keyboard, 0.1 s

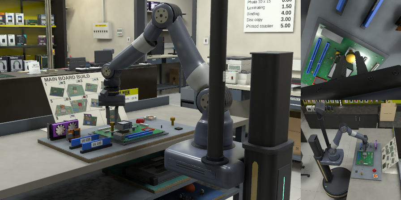R -165 374 1601, 0 100 0, -100 0 0, 22. Base. Camera 469, 0 17 99, 100 0 0

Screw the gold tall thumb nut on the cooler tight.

> e12 x6
